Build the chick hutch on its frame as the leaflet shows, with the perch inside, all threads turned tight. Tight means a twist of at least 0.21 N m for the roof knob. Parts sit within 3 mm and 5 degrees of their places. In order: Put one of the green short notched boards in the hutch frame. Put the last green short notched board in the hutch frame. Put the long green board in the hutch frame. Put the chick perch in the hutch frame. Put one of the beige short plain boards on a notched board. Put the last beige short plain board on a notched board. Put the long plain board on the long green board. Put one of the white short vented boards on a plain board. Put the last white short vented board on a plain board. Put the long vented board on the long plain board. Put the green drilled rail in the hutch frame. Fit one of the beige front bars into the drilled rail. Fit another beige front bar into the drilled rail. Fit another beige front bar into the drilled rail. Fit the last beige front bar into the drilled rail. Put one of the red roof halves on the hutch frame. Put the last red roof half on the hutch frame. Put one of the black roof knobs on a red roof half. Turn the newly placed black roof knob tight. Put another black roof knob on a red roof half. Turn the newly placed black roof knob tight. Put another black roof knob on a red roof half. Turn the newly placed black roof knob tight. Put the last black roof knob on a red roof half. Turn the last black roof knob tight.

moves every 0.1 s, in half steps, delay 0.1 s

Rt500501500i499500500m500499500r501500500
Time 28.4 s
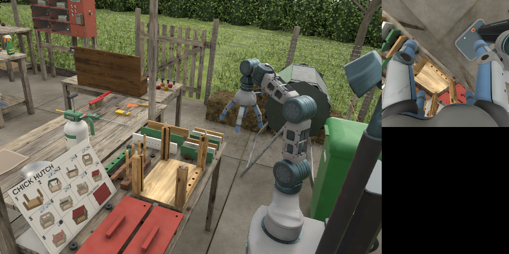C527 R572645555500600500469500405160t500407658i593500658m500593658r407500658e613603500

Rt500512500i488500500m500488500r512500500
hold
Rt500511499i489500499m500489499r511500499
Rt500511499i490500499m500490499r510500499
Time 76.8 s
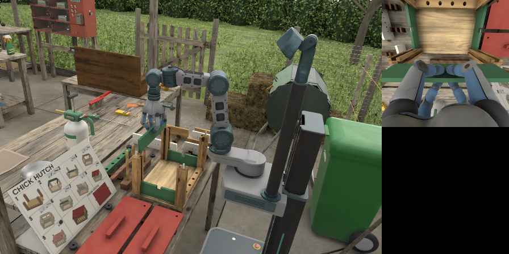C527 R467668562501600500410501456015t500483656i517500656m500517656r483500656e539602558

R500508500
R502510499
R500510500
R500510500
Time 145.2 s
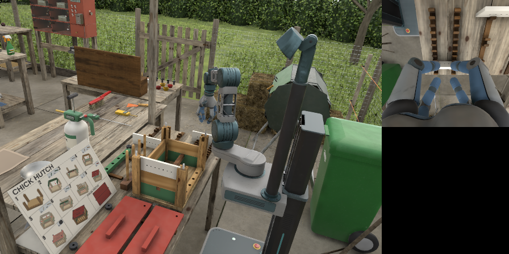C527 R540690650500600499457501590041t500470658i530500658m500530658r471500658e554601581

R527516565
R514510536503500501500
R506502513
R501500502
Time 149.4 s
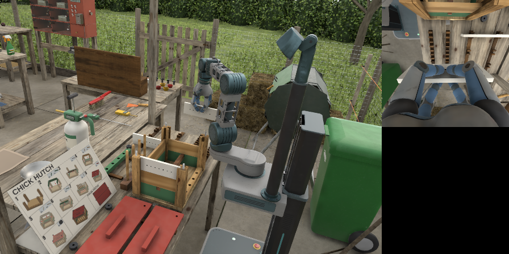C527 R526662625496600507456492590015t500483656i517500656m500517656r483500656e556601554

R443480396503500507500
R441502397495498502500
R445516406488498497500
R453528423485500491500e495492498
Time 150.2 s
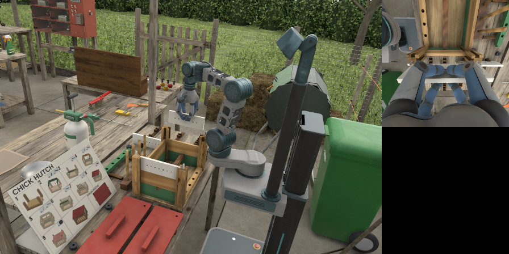C527 R507663591499600500456499590015t500483656i517500656m500517656r483500656e559602540

R501516497
hold
hold
hold
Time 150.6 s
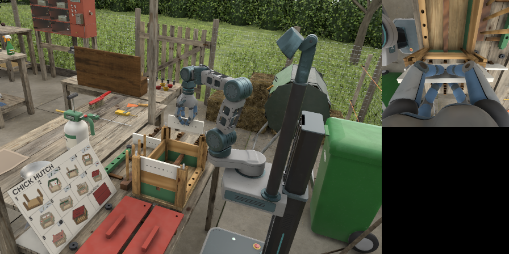C527 R507668590500600500456500590015t500483656i517500656m500517656r483500656e559601540

Ri467499477m499466476r534499475
Ri467499477m499466476r534499475
Ri467499477m499466476r534499475
Ri467499477m499466476r534499475
Ri467499477m499466476r534499475
Ri467499477m499466476r534499475
R500500500502500499500i467499477m499466476r534499475
R500502500504502500500i467498477m499466476r534499475
R500506500506504499500i467498477m499466476r535498475
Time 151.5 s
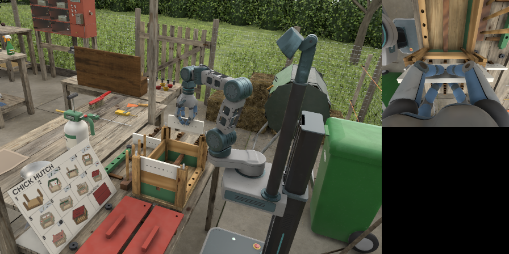C527 R507668590500600500456500590015t500483656i517500656m500517656r483500656e559602540

R500510500i467498477m499466476r535498475
R500512500i467498477m499466476r535498475
R500510500i467498477m499466476r535498475
R500510500i467498476m499466475r535498474
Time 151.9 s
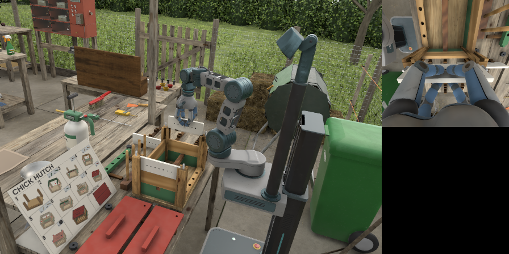C527 R507670590500600503457498590015t500483656i517500656m500517656r483500656e560602540

R500510500i467498476m499466475r535498474
R500508500i467498477m499466476r535498475
Ri467498477m499466476r535498475
Ri467498477m499466476r535498475
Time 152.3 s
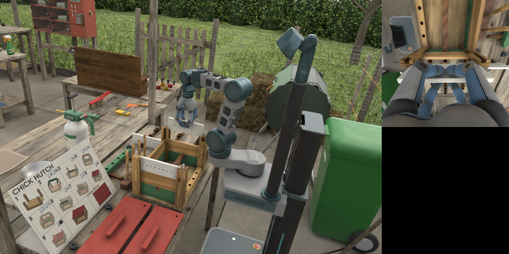C527 R507672590500600503457498590015t500483656i517500656m500517656r483500656e560602540

Ri467498476m499466475r535498474
Ri467498476m499466475r535498474
R500514500i467498476m499466475r535498474
R500536500t500521488i467498477m499466476r535498475
R502554499i467498477m499466476r535498475
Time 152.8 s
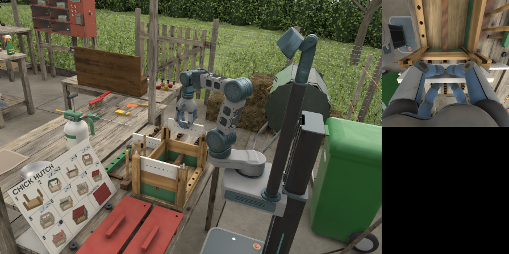C527 R507674590500600503457498590015t500483656i517500656m500517656r483500656e560601540

R502562499i467498476m499466475r535498474
R500552500i467498476m499466475r535498474
R500536500i467498476m499466475r535498474
R500518500i467498477m499466476r535498474
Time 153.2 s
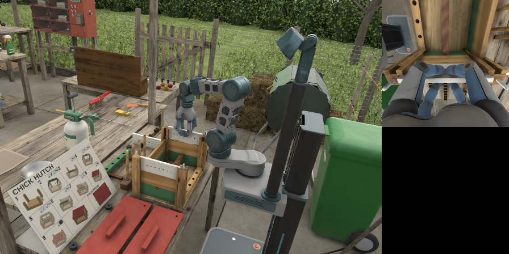C527 R507687590500600503457498590015t500483656i517500656m500517656r483500656e557601541

Ri467498477m499466476r535498474
Ri467498477m499466476r535498474
R500500500i467498477m499466476r535498474
Rt500520488i469498478m499468477r534498475
Rt500510495i484499491m499483491r517499490
Rt500499500i501500500m500501500r499500500
Rt500498500i502500500m500502500r498500500
Rt500496500i504500500m500504500r496500500
Rt500491500i509500500m500510500r491500500
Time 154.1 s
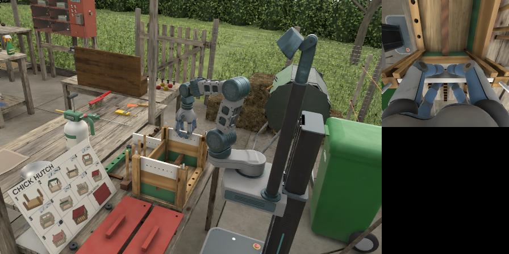C527 R507687590500600503457498590019t500481656i519500656m500519657r481500657e557601541

Rt500489501i511500501m500511500r489500500
Rt500493501i508500501m500508500r492500500
Ri503500501m500503501r497500501
R501486502
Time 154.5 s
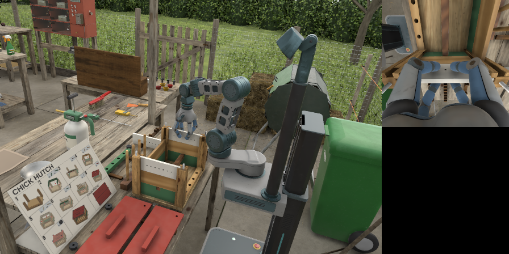C527 R507688590500600503457498590040t500470657i529500657m500529657r471500657e557601541

R501466502
R491442510
R476420524
R457422545
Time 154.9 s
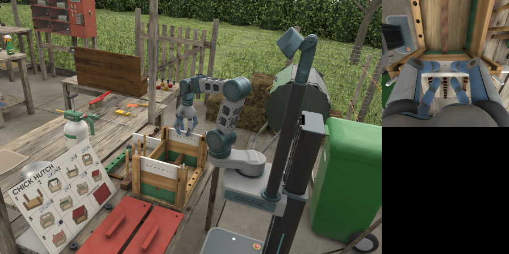C527 R506680591500600503457497590041t500470657i530500658m500530658r470500658e558601541

R439438564497500499500
R427472576
R423508582498500501500
R424536580
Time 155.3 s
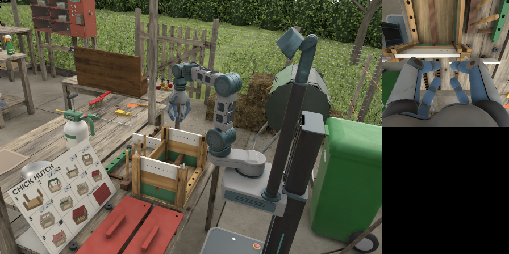C527 R494667603501600502457499590041t500470657i530500658m500530658r470500658e548600554

R428552578
R429562576499498503500
R430568575
R435568570
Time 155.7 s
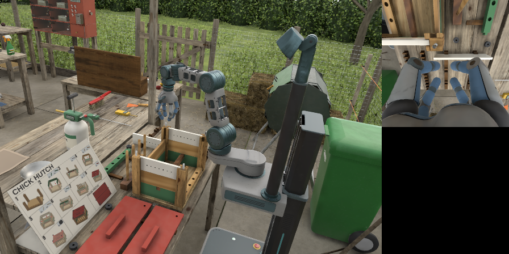C527 R478677620501600500457500590041t500470657i530500658m500530658r470500658e532605572

R439564564501500502500
R448552551
R464538538501500502500
R481520522
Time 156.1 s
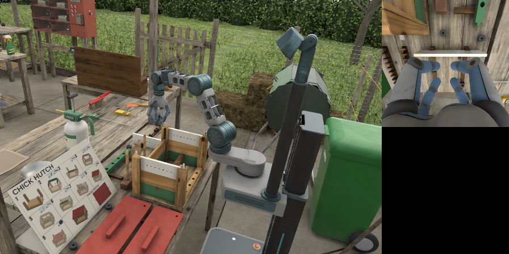C527 R466690633501600500457500590041t500470657i530500658m500530658r470500658e520616587

R492508508
hold
hold
hold
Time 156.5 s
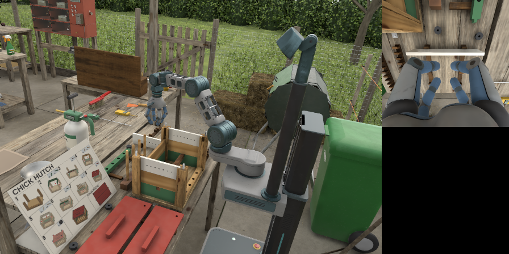C527 R463693636500600500457500590041t500470657i530500658m500530658r470500658e517618589

R498518496
R496540491
R494564485
R494580481
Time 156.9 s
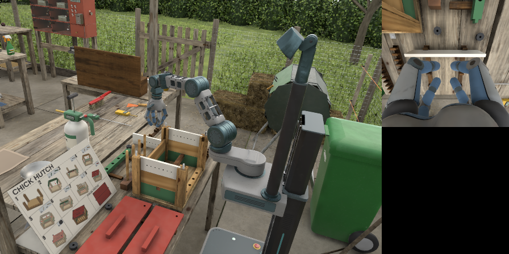C527 R463697635500600500457500590041t500470657i530500658m500530658r470500658e517619589

R495580483
R494570487
R498562495
R499556498
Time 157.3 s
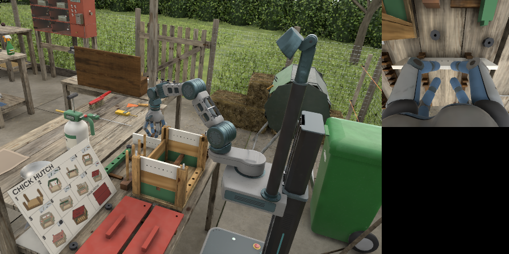C527 R461713631500600500457500590041t500470657i530500658m500530658r470500658e513622589

R500546500
R500534500
R500516500
hold
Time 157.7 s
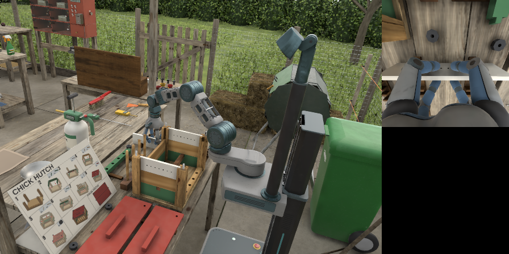C527 R461724631500600500457500590041t500470657i530500658m500530658r470500658e511626591

R500500500
hold
Rt500505501i494500500m500493500r507500500
Rt500511501i488500500m500487500r513500500
Rt500512500i488500500m500487500r513500500
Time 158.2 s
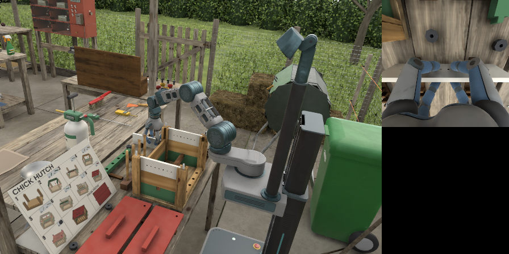C527 R461724631500600500457500590038t500471657i529500658m500529658r472500658e511626591

Rt500504498i495500498m500494498r506500498
Rt500510494i484500491m500483491r517500491
Rt500519488i471500481m500470480r530500480
R502494499t500524485i464500475m500464474r536500474
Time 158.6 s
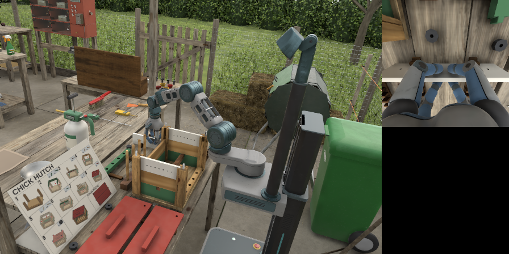C527 R461724631500600500457500590019t500480657i519500657m500518657r482500657e511626591

R502472499t500523487
R500446496500498500500t500522488i466500477m500466476r534500476
R502414484500482500500
R502390471500464500500
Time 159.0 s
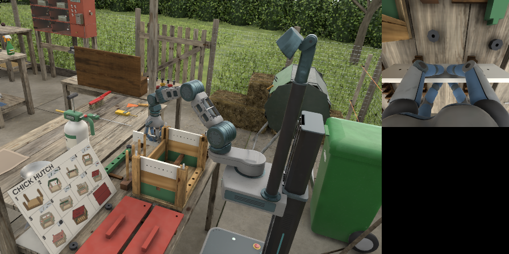C527 R461719631500600500456500590015t500482655i518500656m500517656r483500656e512623589

R503378463499454498500
R504378461499450498500
R503378462500450500500
R504376459502450504500e530470460
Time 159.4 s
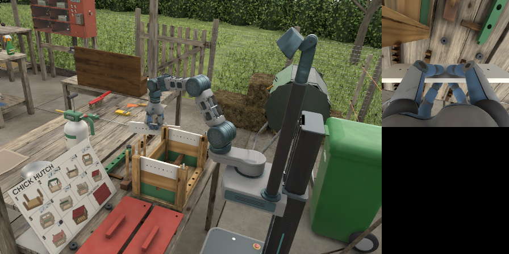C527 R462694624500600501431499572015t500482655i518500656m500517656r483500656e519614582

R504378455506450508500e536468453
R507382447511450510500e545466449
R509398431511446510500e547470444
R510420410507444506500
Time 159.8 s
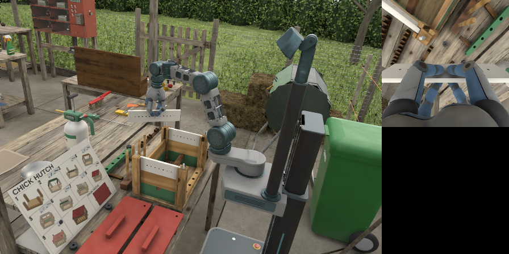C527 R463667614493600505409492541015t500482655i518500656m500517656r483500656e528606572

R510450389505444502500
R509476378504448498500
R511492372503452497500
R511500372500456496500
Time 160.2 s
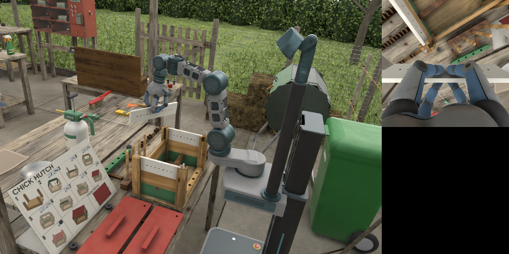C527 R465656591488599506401488501015t500482655i518500656m500517656r483500656e537602558

R511508381499458494500
R509516397498458490500
R504528430497462484500
R500538470496470482500
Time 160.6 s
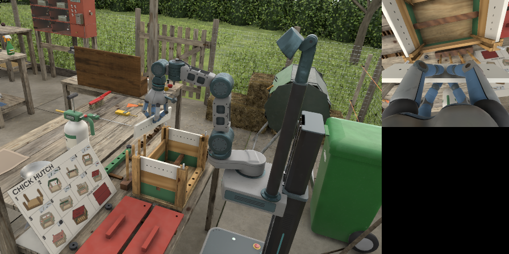C527 R467657566491600502405492468015t500482655i518500656m500517656r483500656e543601547

R497546493497484488500
R500544500
R502526499
R500508500500500500500
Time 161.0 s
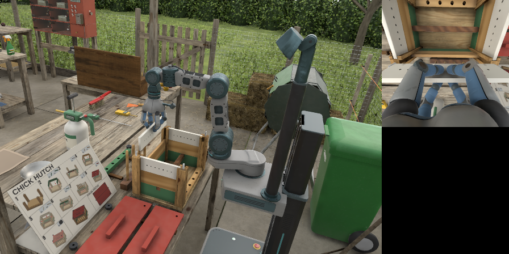C527 R467666561500600500411500455015t500482655i518500656m500517656r483500656e538601548

hold
hold
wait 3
R500500500t500520488i466500476m500466475r534500475
R499502498500502500500
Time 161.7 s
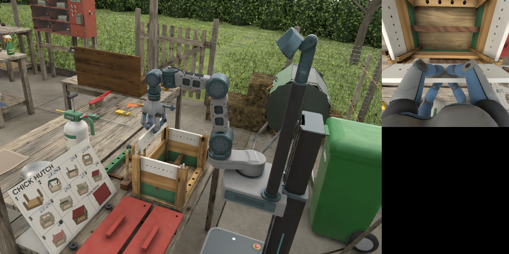C527 R467668561500600500411500455015t500482655i518500656m500517656r483500656e538602548

R499506498500504500500
R499510498
R500512500
R500510500
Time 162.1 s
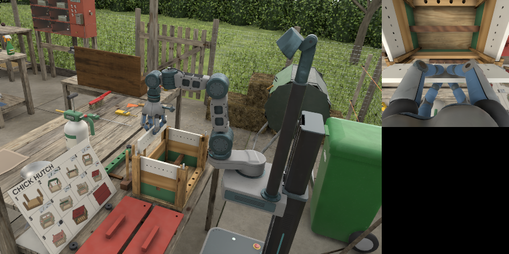C527 R467669561500600500410500457015t500482655i518500656m500517656r484500656e538602548

R500510500
R500510500
R501508502
hold
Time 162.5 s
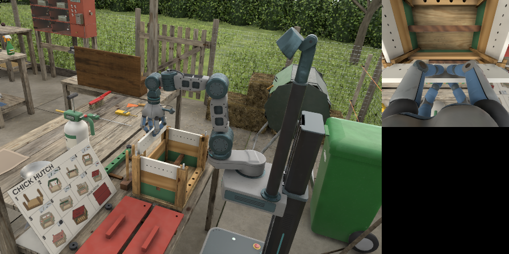C527 R467672561500600500410500457015t500482655i518500656m500517656r484500656e538602548

hold
R500498500
hold
R500510500
R500534500
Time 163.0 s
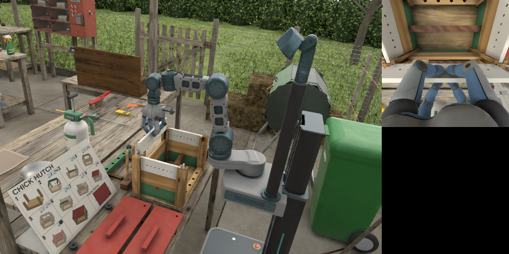C527 R467672561500600500410500457015t500482655i518500656m500517656r484500656e538602548

R500552500
R500560500
R500552500
R500538500
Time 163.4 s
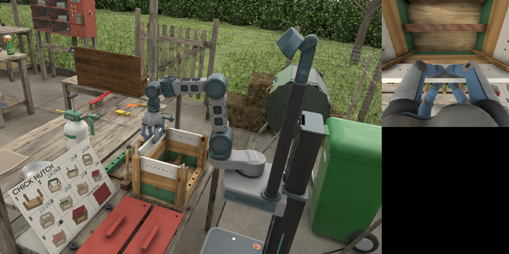C527 R467684561500600500410500457015t500482655i518500656m500517656r484500656e536602548

R500520500
hold
hold
hold
